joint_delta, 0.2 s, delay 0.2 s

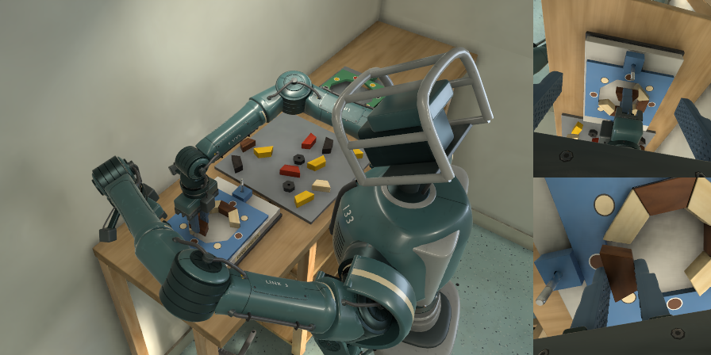R joints 100 10 -109 77 -75 76 76, 501 -11 95, -1 1 -100, -21 -98 -1, 25. L joints 128 32 -126 80 -41 78 109, 510 157 255, -7 -28 -96, 97 -26 0, 110. Torso joints 404. Base. Camera 6 758 1139, 27 -66 -70, -93 -38 0

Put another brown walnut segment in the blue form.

R472496485496480473508475 L500500500501500500500500 B500500500
